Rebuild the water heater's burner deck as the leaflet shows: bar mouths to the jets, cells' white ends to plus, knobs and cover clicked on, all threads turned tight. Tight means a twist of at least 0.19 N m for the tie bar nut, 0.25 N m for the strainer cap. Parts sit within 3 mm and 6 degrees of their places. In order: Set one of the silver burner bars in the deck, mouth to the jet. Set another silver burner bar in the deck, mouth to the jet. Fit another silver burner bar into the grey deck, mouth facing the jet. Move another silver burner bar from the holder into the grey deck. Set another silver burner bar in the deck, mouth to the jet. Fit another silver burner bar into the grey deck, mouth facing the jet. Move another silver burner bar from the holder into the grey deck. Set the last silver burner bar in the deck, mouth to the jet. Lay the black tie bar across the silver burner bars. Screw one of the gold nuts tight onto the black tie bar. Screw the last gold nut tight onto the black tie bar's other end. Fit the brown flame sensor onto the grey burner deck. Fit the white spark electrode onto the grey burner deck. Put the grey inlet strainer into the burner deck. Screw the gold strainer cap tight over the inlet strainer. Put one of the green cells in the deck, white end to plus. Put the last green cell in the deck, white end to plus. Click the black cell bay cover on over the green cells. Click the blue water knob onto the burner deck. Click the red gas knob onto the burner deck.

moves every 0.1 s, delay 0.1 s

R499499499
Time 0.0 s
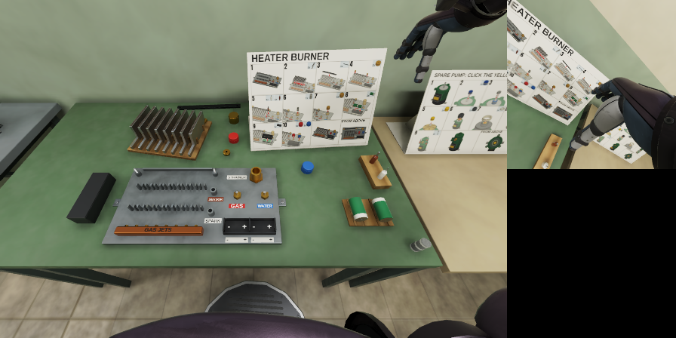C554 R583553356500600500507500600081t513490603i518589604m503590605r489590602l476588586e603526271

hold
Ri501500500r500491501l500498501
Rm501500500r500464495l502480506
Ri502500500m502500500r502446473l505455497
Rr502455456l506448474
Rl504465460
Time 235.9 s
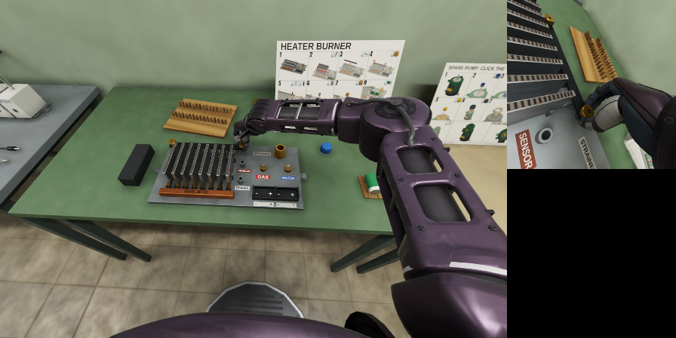C554 R491622366500600500447500585021t513522605i520555606m506555606r492534555l482533550e556556309

R499500499500501500500t500507499i499497499m499497499
R499500498500506500500t502520495i499493497m499493497r500500498l500500499
R499499498500511500500t503531488i498488495m499489494l500500498
R499499499500515500500t504532486i498485494m499486493r500500497
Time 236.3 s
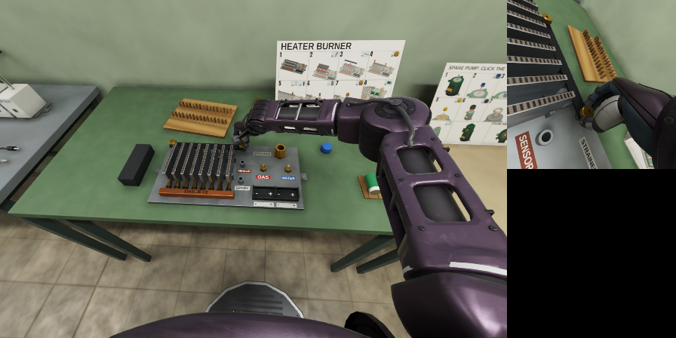C554 R491622366500600500453500588017t513524604i520554605m505554606r492534554l482533549e555556309

R499499500500516500500i497484494m499484492l501500498
R500499500500516500500t502523491i498489496m500487494r500500498l501501498e494498501
R500499500500516500500t503524490i498489496r500500498
R501499500500516500500t504527489i498488496m500485493r500500498l500500498
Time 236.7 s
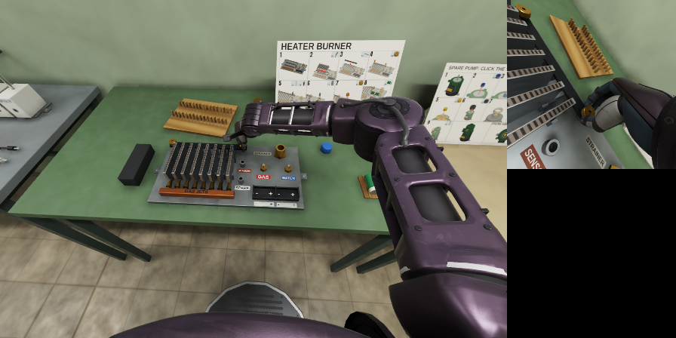C554 R491622366499600500472500596016t512525604i520552605m506555605r492534552l483534546e553556310

R501499500500516500500t505530486i497486495m499483492r500500498l500500498
R501499500500516499500i497487495r500500498
R501499500500517499500r500500498l500500498
R502499500500517499500t508530486r500501498l500501499
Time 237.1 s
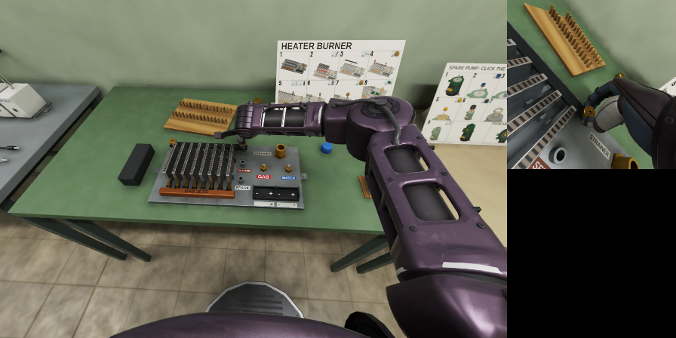C554 R491622366500600500492500600015t508525604i520551605m507555606r492534549l482533544e550557310

R502499499500516500500
R503499499500512500500t511530487m497481491l500501499
R503499500500509500500e493497501
R503499500500507499500t514529486m497480490r500501499l500501499
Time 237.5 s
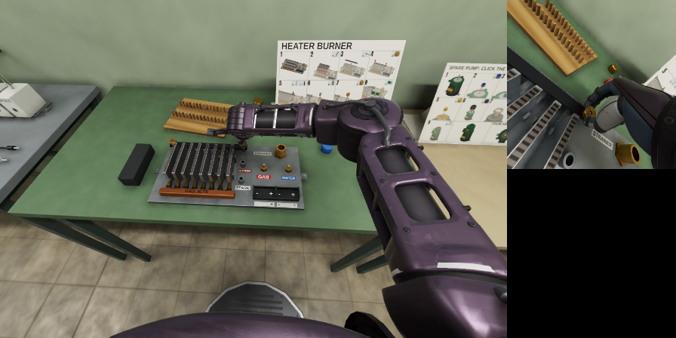C554 R491622366499600500508501600015t507526604i520550605m507556606r492535548l482535543e547557310

R501499499500499500500
hold
Rt515530486i498489496m496480490r499501499
hold
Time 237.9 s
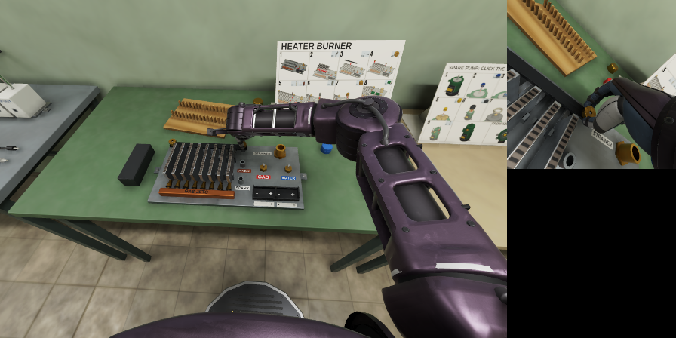C554 R490622366499600500507500600015t509526604i520550605m509556605r492536547l482535543e546557310

hold
Rt511525490i498491497m494482492
R500499499t504510498i499496499m497493498
Rt499499500i500501500m501500500
Rt499497500i500503500m502502500
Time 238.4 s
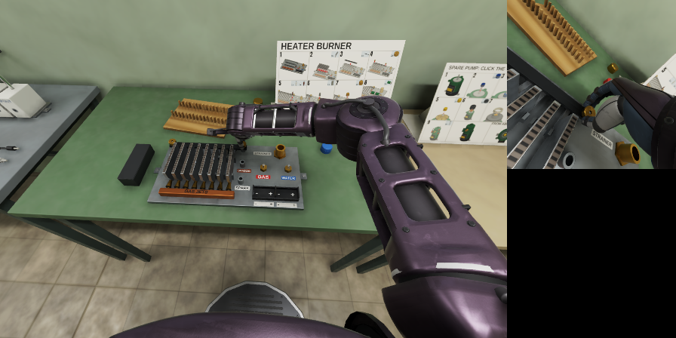C554 R490622366499600500507500600017t510524604i521550605m508556606r491536547l482535543e546557310

Rt500496499i500505500m502504499
Rt502493500i500508500m499506499r500500501l500499501
Rt503495500i499509500m497505499r500498505l501498504
Ri499506500m497501500r500499504l500499503
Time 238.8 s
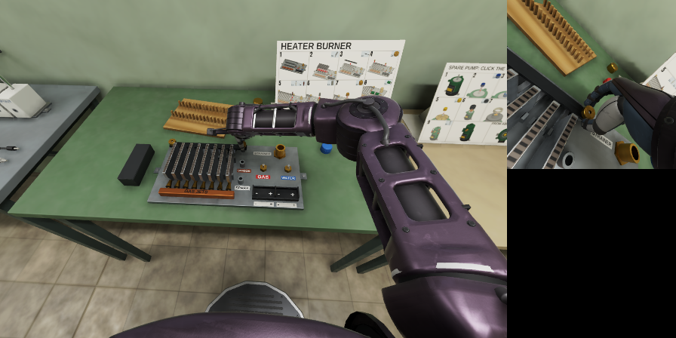C554 R491622366499600500507501600028t510519604i521557605m510561605r491536547l482535543e546557310

Rt502500500i499502500m496498500r501497504l501499505
Rr501498503
Ri500499500l500499503
Rr500500502l500499502
